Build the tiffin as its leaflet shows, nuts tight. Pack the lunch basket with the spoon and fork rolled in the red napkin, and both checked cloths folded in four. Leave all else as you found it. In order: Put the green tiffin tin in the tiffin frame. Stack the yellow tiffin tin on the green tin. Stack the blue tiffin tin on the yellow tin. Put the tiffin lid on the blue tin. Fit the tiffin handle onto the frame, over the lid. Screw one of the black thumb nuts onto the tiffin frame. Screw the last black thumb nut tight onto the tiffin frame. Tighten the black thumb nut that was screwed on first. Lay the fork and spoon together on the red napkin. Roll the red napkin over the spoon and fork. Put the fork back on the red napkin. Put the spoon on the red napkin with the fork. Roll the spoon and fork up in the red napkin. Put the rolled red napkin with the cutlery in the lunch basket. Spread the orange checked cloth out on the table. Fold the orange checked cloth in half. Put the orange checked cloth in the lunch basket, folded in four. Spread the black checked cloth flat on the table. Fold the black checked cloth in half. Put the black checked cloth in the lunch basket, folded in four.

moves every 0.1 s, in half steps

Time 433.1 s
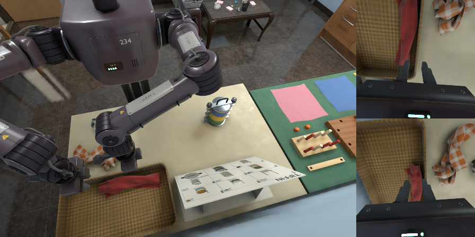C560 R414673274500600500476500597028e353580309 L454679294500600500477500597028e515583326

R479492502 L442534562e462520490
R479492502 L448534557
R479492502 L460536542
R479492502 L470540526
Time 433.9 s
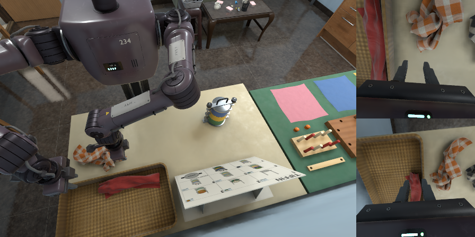C560 R403670274500600500476500597028e345580314 L437697309500600500477500597036e502595324

R479490502e490486512 L478542518
R479490502e489492510 L479542517
R479492503500500500500e489496510 L487534511
R479492502 L497526504
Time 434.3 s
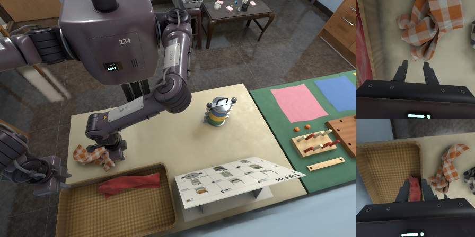C560 R398668274500600500476500597028e342578317 L432706312500600500477500597036e496601324

R479492502 L501522502
R479492502 L501520502e499524503
R479492502 L501522502e502530504
R479492502 L501522502e497526504
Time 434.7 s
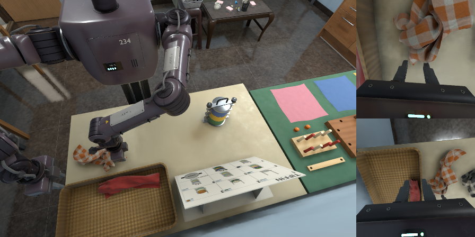C560 R393667274500600500476500597028e339578320 L432711312500600500477500597036e496606324

R479492502 L501516502e495518503
R479492502 L501510502
R479492502 L501508502
R479492503 L502506504
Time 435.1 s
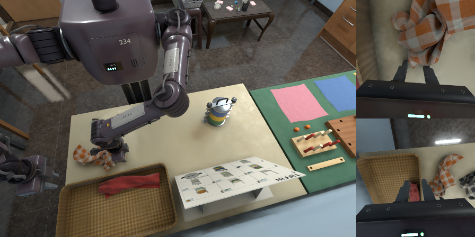C560 R388665273500600500476500597028e336579323 L432714312500600500477500597036e495609325

R488494504
L504502503
L504502503500500500497
L504502503500500500490
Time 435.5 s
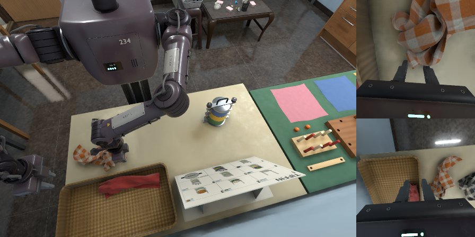C560 R386665274500600500476500597028e335579324 L432714312500600500477500597036e496609325

L504502503500500500490
L504502503500500500490
hold
L502502504502500499509
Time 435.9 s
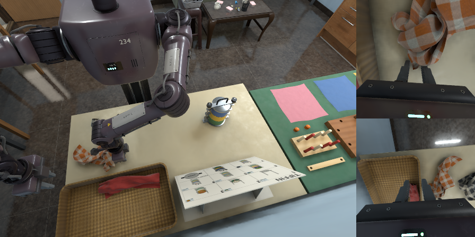C560 R386665273500600500476500597028e335579324 L432715312500600499477501597027e496609325

hold
hold
hold
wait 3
R501498502
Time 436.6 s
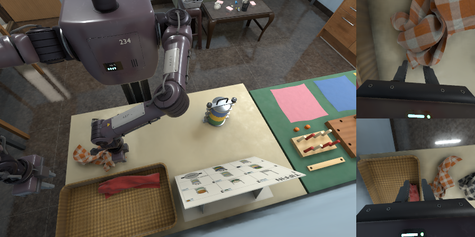C560 R386665274500600500476500597028e335579324 L432714312500600500477500597036e495609325

R500498500
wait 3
L504502503500500500492
hold
L504502503500500500491
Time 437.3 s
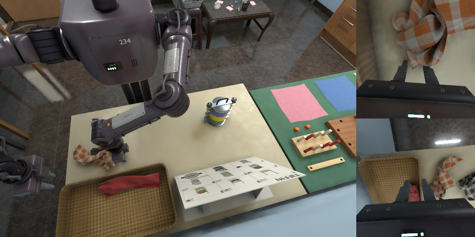C560 R386665273500600500476500597028e336579324 L432714312500600500477500597036e496609325

hold
hold
hold
L504502503502500499495
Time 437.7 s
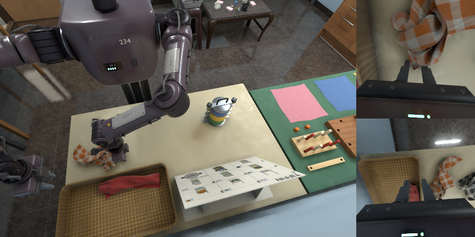C560 R386665273500600500476500597028e335579324 L432714312500600499477500597023e496609325

hold
hold
hold
L502502504500500500494
hold
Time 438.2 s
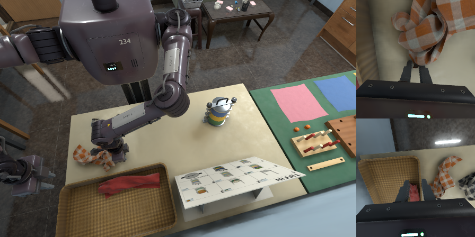C560 R386665273500600500476500597028e335579324 L432714311500600500477500597017e496609325

hold
hold
L502502504502500499494
hold
hold
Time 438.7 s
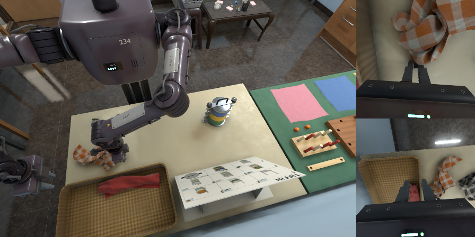C560 R386665273500600500476500597028e336579324 L432714311500600500476500597012e495609325

hold
L503502505500500500495
hold
hold
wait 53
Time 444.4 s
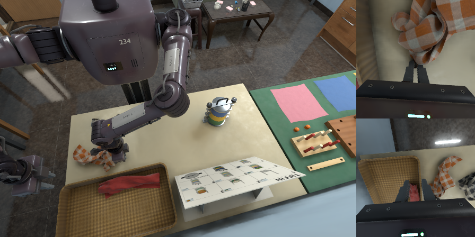C560 R386665273500600500476500597028e335579324 L432714312500600500476500597008e496609325

L504482503
L504464503
L501454502
L502450504
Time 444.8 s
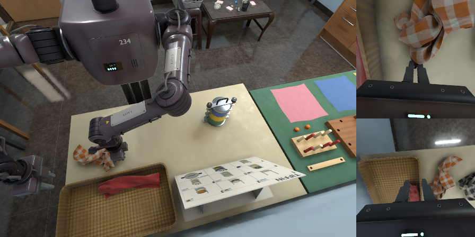C560 R386665273500600500476500597028e335579324 L432708312500600500476500597008e497606324

L507436501499500503500
L513422500497500508500
L515416499498500510500e547450499
L515416499497500508500e539444503
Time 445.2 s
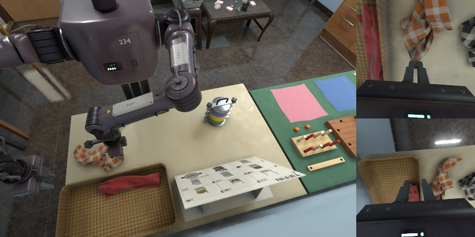C560 R386665273500600500476500597028e335579324 L434692311495600499476500597008e506597324

L513416500497500508500e535436507
L513416500500500509500e537438511
L515414499500500509500
L517416498497500508500
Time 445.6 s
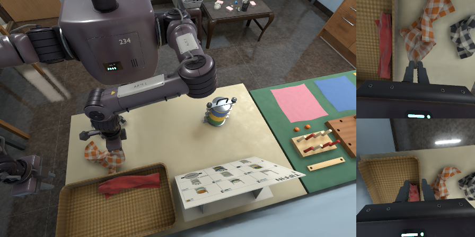C560 R386665273500600500476500597028e335579324 L437673310488599497476500597008e515584326

L521422498497500508500e537448522
L526426498498500510500e543444528
L526426498499500512500e550460529
L526428498499500512500e550474529
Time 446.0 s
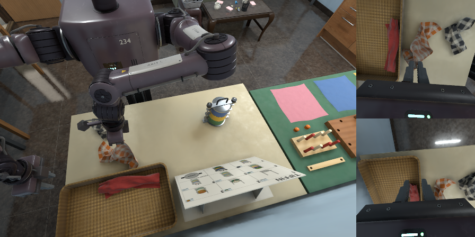C560 R386665273500600500476500597028e335579324 L442656309481598495476500597008e526573332

L528428497498500510500
L528428497498500510500
L528428497498502510500
L528428497496500511500
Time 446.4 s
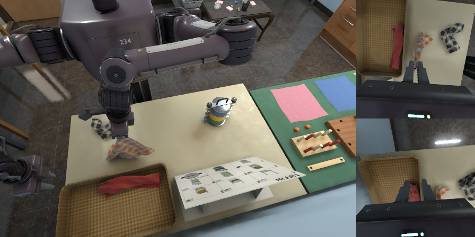C560 R386665273500600500476500597028e335579324 L448640308473596494477500597008e536569339

L526426498496500511500
L526432498498500510500e531482531
L517458498
hold
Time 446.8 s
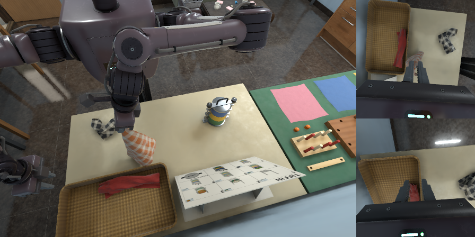C560 R386665273500600500476500597028e335579324 L453627307467594492477500597008e543565346

hold
hold
hold
hold
